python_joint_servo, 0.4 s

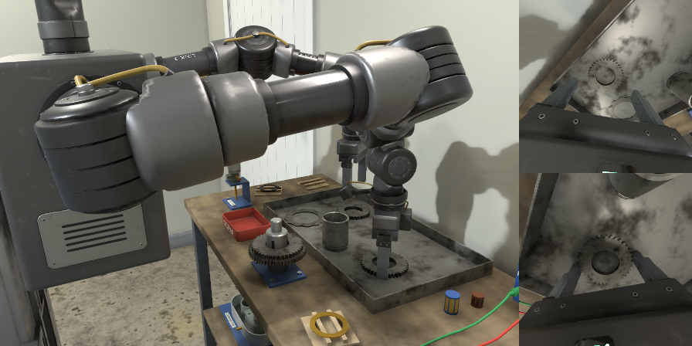R joints 98 6 -121 81 -61 13 29, 566 -93 17, 0 0 -100, 69 73 0, 92. L joints 101 2 -125 51 -69 29 86, 666 148 87, 1 0 -100, -83 -56 -1, 96. Torso joints 728. Base. Camera 57 -680 465, 36 87 -32, 92 -40 -5
right.servo_j([1.714, 0.108, -2.108, 1.413, -1.072, 0.223, 0.507])
right.gripper.move(0.092)
left.servo_j([1.765, 0.041, -2.176, 0.897, -1.202, 0.510, 1.494])
left.gripper.move(0.096)
torso.move(0.728)
base.move(0.000, 0.000, 0.000)

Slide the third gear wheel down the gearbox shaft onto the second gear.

right.servo_j([1.738, 0.113, -2.094, 1.433, -1.088, 0.234, 0.517])
right.gripper.move(0.080)
left.servo_j([1.766, 0.044, -2.173, 0.904, -1.202, 0.506, 1.497])
